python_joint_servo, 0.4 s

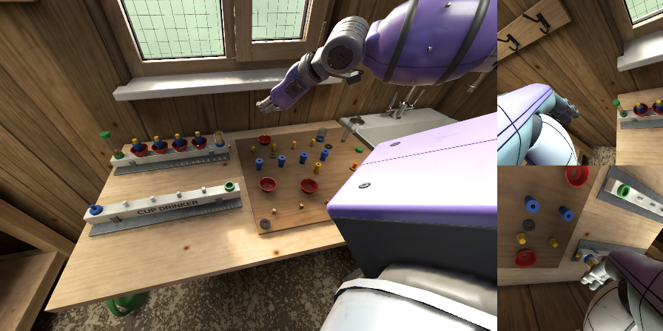R joints 69 112 -44 121 84 -38 -96, 465 -484 264, 80 -52 -29, 17 66 -73, 96, tips 15 -12 123, 21 106 124, 4 106 125, -13 107 122. L joints 129 12 -52 80 58 -115 53, 548 24 439, 0 0 -100, -100 0 0, 96, tips 15 12 123, 21 -106 124, 4 -106 125, -13 -107 122. Torso joints 428. Base. Head -44 44. Camera 147 -57 473, 52 -50 -70, -69 -72 0
right.servo_j([1.203, 1.949, -0.768, 2.108, 1.463, -0.655, -1.674])
right.gripper.move(0.096)
right.move_thumb(0.015, -0.012, 0.123)
right.move_index(0.021, 0.106, 0.124)
right.move_middle(0.004, 0.106, 0.125)
right.move_ring(-0.013, 0.107, 0.122)
left.servo_j([2.255, 0.213, -0.900, 1.399, 1.016, -2.009, 0.919])
left.gripper.move(0.096)
left.move_thumb(0.015, 0.012, 0.123)
left.move_index(0.021, -0.106, 0.124)
left.move_middle(0.004, -0.106, 0.125)
left.move_ring(-0.013, -0.107, 0.122)
torso.move(0.428)
base.move(0.000, 0.000, 0.000)
head.move(-0.765, 0.769)

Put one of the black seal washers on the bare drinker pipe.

right.servo_j([1.285, 2.059, -1.003, 1.936, 1.920, -0.779, -1.293])
